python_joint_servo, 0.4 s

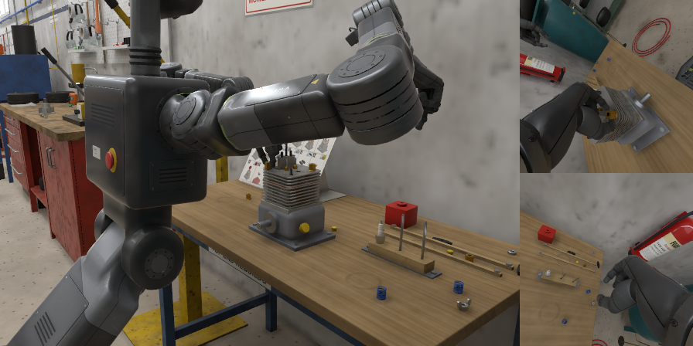R joints 149 78 -114 119 -96 89 -128, 412 -376 1113, 0 0 -100, 97 -26 0, 15, tips 15 26 124, 15 68 125, 6 43 74, -10 41 66, -21 40 59. L joints 109 43 -99 125 95 -46 -18, 371 33 969, 26 -2 -97, 10 100 1, 12, tips 14 -28 124, 15 -66 125, 7 -44 68, -10 -41 60, -22 -41 54. Torso joints 251. Base. Camera -352 -892 1233, 58 78 -24, 80 -60 -1
right.servo_j([2.608, 1.362, -1.995, 2.069, -1.679, 1.549, -2.227])
right.gripper.move(0.015)
right.move_thumb(0.015, 0.026, 0.124)
right.move_index(0.015, 0.068, 0.125)
right.move_middle(0.006, 0.043, 0.074)
right.move_ring(-0.010, 0.041, 0.066)
right.move_little(-0.021, 0.040, 0.059)
left.servo_j([1.897, 0.759, -1.730, 2.190, 1.657, -0.799, -0.319])
left.gripper.move(0.012)
left.move_thumb(0.014, -0.028, 0.124)
left.move_index(0.015, -0.066, 0.125)
left.move_middle(0.007, -0.044, 0.068)
left.move_ring(-0.010, -0.041, 0.060)
left.move_little(-0.022, -0.041, 0.054)
torso.move(0.251)
base.move(0.000, 0.000, 0.000)

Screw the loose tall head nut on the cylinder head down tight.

right.servo_j([2.602, 1.362, -1.985, 2.068, -1.679, 1.553, -2.228])
right.move_index(0.015, 0.067, 0.125)
left.servo_j([1.799, 0.672, -1.589, 2.336, 1.131, -1.146, 0.622])
left.gripper.move(0.007)
left.move_thumb(0.015, -0.030, 0.124)
left.move_index(0.015, -0.063, 0.125)
left.move_middle(0.006, -0.044, 0.074)
left.move_ring(-0.010, -0.040, 0.066)
left.move_little(-0.021, -0.039, 0.060)
